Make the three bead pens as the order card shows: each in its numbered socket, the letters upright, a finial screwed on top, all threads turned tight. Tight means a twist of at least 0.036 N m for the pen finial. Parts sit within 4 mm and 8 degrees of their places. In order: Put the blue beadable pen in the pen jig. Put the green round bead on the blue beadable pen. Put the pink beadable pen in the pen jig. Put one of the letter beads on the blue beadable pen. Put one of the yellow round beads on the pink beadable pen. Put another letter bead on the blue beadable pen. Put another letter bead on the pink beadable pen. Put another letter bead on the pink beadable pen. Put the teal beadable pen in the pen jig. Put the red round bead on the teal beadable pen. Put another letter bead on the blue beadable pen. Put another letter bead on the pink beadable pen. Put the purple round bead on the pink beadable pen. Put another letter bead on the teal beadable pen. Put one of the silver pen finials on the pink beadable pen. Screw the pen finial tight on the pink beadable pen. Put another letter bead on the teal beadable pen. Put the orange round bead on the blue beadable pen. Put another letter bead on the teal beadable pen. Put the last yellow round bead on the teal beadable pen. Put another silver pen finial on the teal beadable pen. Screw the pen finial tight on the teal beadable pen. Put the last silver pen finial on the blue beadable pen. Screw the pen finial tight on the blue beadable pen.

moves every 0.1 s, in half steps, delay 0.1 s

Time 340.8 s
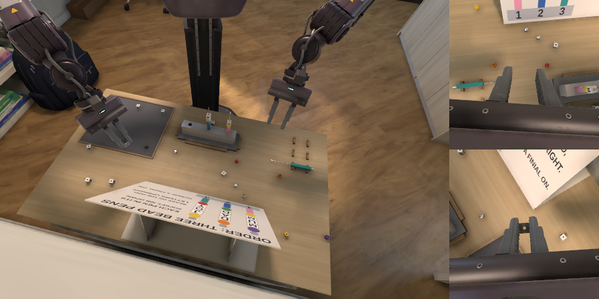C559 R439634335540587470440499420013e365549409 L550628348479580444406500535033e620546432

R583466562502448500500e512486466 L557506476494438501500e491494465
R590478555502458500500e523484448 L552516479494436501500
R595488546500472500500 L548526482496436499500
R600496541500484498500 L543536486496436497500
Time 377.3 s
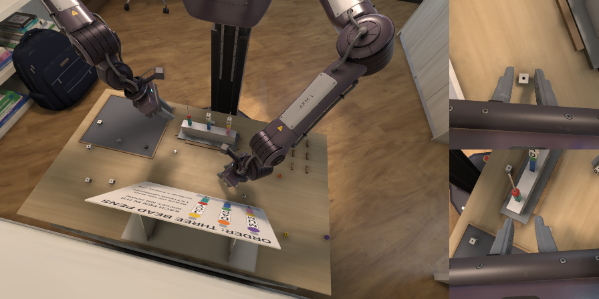C559 R465641368548587515529500404028e390542409 L510675331460587531562500579028e577560351

L502510502
hold
hold
L500498502500500500472
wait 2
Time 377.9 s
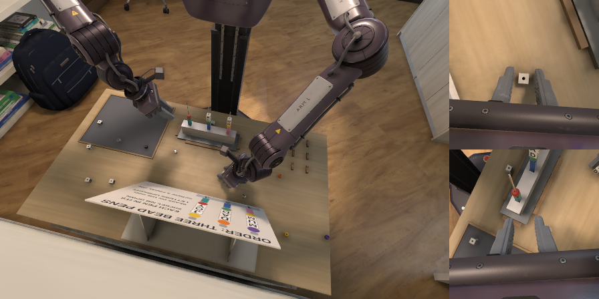C559 R465641368548587515530500404028e390542409 L510677331460587531562500579028e576563351

hold
hold
hold
hold
hold
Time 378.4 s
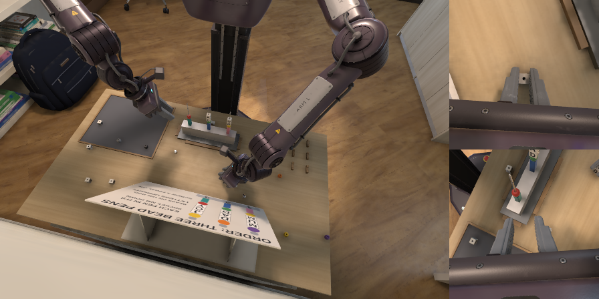C559 R465641368548587515529500404028e390542409 L510677331460587531562500579014e576563351

R496502497500506500500 L500490502
R488504487500516500500 L501476504500498500500
R477510475500530500500 L498458512500496500500
R467516466500542500500 L495442527500492500500
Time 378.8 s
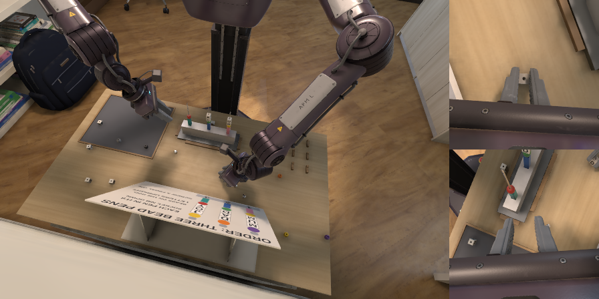C559 R463642365549587511521500402028e389542410 L509674331460587530561500580014e577561351

R458518457500552500500 L490428544500486500500
R451520450500558500500 L486422558500482500500
R449522446498562500500 L483420567500480500500
R449522446498562500500 L481422571502478500500
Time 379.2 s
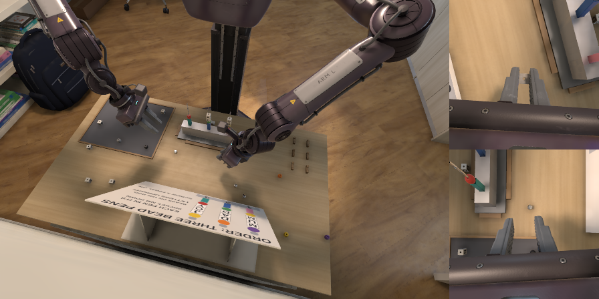C559 R453646355549586491480501402028e385547417 L507658341457587525551501586014e589553354

R447522447500562500500 L482422575502476500500
R447522447500562500500 L482422575500476500500
R445522449498562502500 L481424573500478500500
R443522449498564502500e503514494 L481428571500478502500
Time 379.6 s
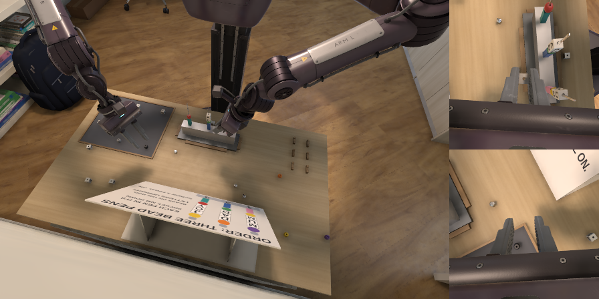C559 R441652343539587469437501422028e383552421 L502641358453587517534500594014e600547359

R445522449500562500500 L484444561502480500500
R445522449500562500500 L488462548502484500500e500486500
R443522451498562500500 L494484531500492500500e494488497
R443524453498562502500 L496500517500496500500e497502496
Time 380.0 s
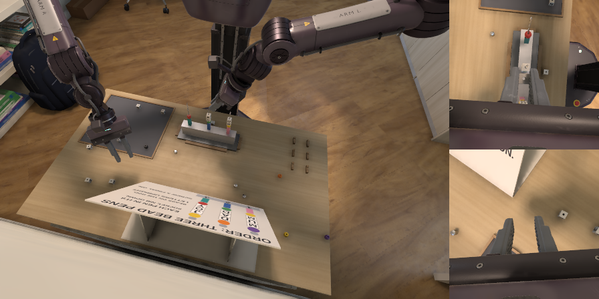C559 R428657331520587455408501460028e384555420 L499630369451587511521500598014e603544361

R446524455500558502500 Le496506497
R452524460500552500500
R464526470498542500500 L502500502
R476528483498528502500
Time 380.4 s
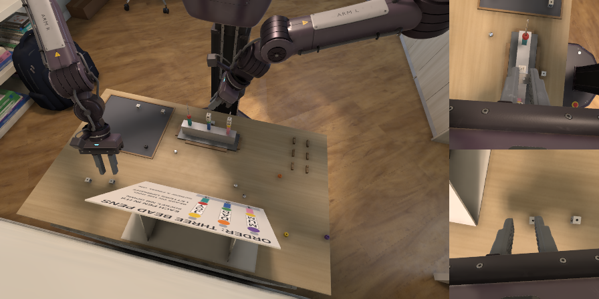C559 R416663321500587450400501501028e388559414 L498631370451587510520500598014e602544360

R487520492500514502500
R496514499500506500500
hold
R502502502
